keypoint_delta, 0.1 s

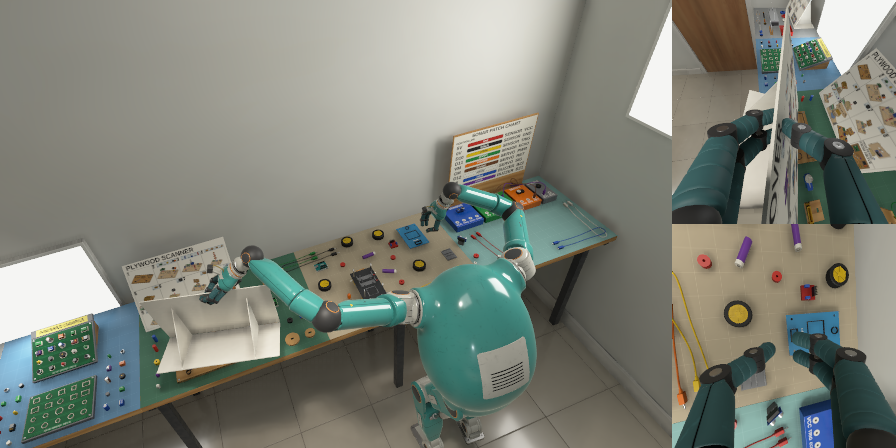R 295 1308 1441, -36 92 13, -29 -25 93, 18, tips 0 -18 145, 12 17 146, -12 17 147. L -526 1088 924, -78 62 -11, -16 -2 99, 0, tips 0 4 144, 12 -11 145, -12 -8 146. Base. Camera 2305, -6 66 75, 100 8 0

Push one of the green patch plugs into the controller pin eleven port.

R500500500499499505501502497t500500500i500500500m500500500 L500499500t500475484i500523488m500528483 B507535500
